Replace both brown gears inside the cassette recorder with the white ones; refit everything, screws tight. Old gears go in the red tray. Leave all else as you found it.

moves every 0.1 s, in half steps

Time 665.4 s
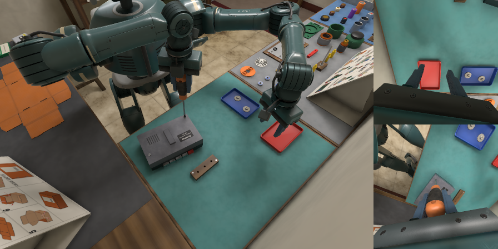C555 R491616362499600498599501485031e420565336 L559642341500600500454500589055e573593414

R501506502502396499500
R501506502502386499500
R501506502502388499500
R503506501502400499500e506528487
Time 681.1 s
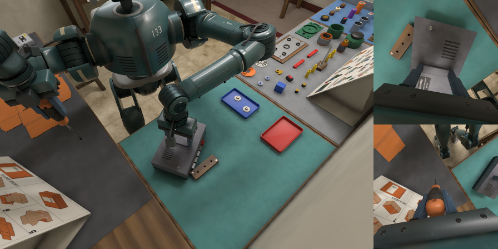C555 R404607334500600502596499527032e339587348 L486652336499600500407499537063e546590380

L495500504500514500500
L490500506500522500500
L488500507500526500500
L488500507500526500500
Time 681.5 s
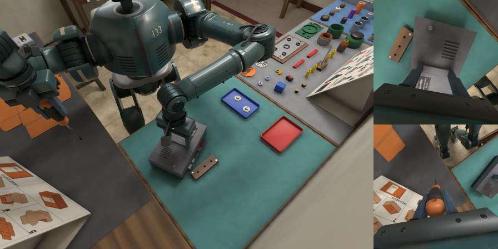C555 R405607334500600502596499527032e339587348 L484652337499600500412499547063e546590379

L488500507500526500500
L488500509500526500500
L490500508500526500500
L490500506500526500500
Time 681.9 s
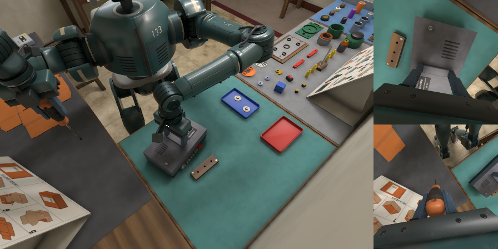C555 R404607334500600502596499527032e339587348 L482652338499600500421499562063e545591379

L490498506500526500500
L488498507500526500500
L488498507500526500500
L488498507500524500500
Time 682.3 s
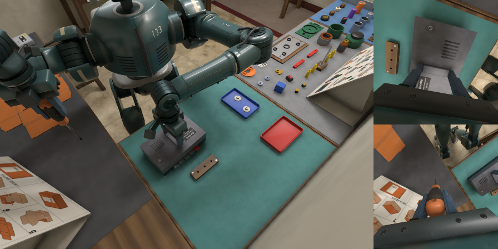C555 R405607334500600502596499527032e339587348 L480652339499600500434499575063e544591378

L490498508500524500500
L490498508500524500500
L490498506500524500500
L490498506500522500500
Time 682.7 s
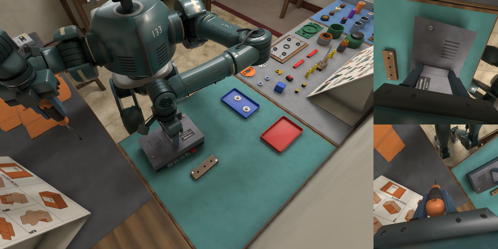C555 R405607334500600502596499527032e339587348 L477652341499600500447500585063e543592377

L493498505500518500500
L496498501500510500500
L498498501
hold
hold
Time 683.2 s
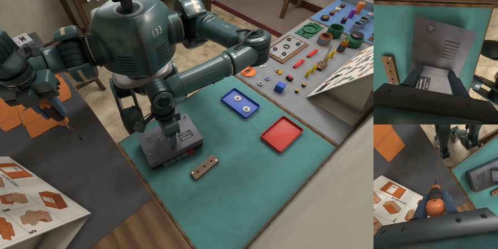C555 R405607334500600502596499527032e339587348 L476652341499600500454500589063e542592377

L498498501500502500515
hold
L500500500
hold
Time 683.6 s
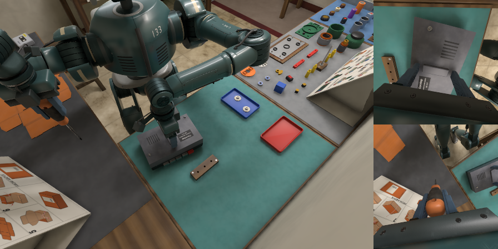C555 R404607334500600502596499527032e339587348 L476652341499600500455500589078e542592377

hold
hold
R499498498498530501500 L504482505500500500460
R499498498498564501500 L509468512500500500460
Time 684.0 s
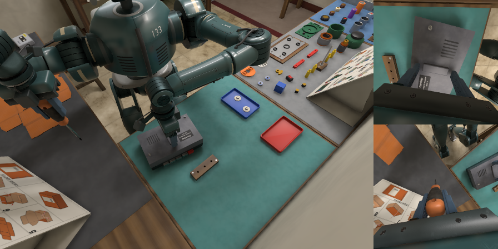C555 R404607334500600501599500513032e339587348 L477650342499600500455500589072e542591377

R500498500498592501500 L520468531500500500460
R501500502500606500500 L536482550500498500460
R502500499500614500500e495492510 L550492569500498500460e557486547
R502500499500616500500 L553498578500500500468
